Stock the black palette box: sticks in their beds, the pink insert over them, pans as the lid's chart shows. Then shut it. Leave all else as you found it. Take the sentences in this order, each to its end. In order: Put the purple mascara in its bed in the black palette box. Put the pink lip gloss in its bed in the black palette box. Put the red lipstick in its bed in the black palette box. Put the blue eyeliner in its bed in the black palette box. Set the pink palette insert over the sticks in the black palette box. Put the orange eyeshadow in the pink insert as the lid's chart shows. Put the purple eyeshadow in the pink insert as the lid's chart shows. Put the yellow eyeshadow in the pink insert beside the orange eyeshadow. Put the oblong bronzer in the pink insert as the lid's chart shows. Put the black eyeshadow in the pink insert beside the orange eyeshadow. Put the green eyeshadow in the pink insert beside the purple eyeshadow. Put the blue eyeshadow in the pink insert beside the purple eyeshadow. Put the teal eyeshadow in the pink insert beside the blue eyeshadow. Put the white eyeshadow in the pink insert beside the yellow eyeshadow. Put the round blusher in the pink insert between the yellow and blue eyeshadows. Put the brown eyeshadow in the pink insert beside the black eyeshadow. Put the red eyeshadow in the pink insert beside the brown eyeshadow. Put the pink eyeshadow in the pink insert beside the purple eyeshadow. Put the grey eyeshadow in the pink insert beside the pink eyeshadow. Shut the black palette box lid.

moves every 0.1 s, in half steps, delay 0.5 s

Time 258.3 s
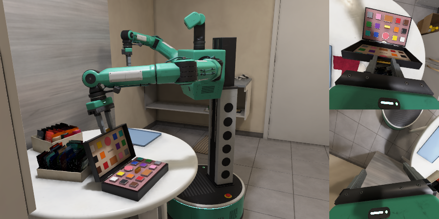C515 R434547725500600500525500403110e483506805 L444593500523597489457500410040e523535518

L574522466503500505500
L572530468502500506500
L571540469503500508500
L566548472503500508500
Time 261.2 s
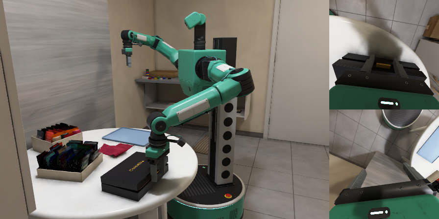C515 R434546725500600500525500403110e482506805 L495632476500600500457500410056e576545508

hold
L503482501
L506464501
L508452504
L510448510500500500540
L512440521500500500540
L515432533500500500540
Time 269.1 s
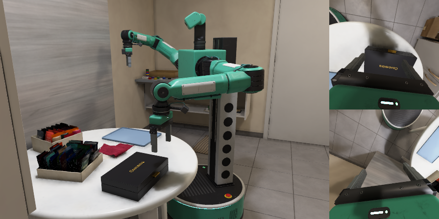C515 R434546725500600500525500403110e482506805 L498604485500600500458500409110e587542509

done
